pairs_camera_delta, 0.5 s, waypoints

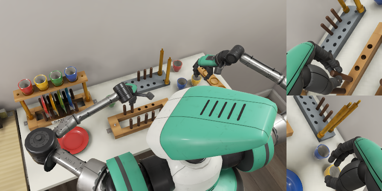R 274 -92 1280, -2 60 80, -80 -49 35, 26, tips 15 26 124, 24 67 125, 6 67 125, -10 40 66, -22 39 59. L -50 29 1229, -1 61 79, -12 78 -61, 5, tips 15 -35 124, 24 -53 125, 6 -58 125, -10 -42 56, -22 -42 51. Base. Camera 1946, 2 -60 -80

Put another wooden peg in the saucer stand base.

R: position x=+0 y=+0 z=+0 grip=-1 thumb thumb_x=+0 thumb_y=+0 thumb_z=+0 index index_x=+0 index_y=+0 index_z=+0 middle middle_x=+0 middle_y=+0 middle_z=+0 ring ring_x=+0 ring_y=+0 ring_z=-1 little little_x=+0 little_y=+0 little_z=+0 | L: position x=+1 y=+10 z=+13 grip=-5 thumb thumb_x=+1 thumb_y=-9 thumb_z=-2 index index_x=-1 index_y=+4 index_z=-1 middle middle_x=+1 middle_y=+5 middle_z=-2 ring ring_x=+0 ring_y=+1 ring_z=+0 little little_x=+1 little_y=+1 little_z=+0 | base forward=+0 left=+0 turn_left=+0.0
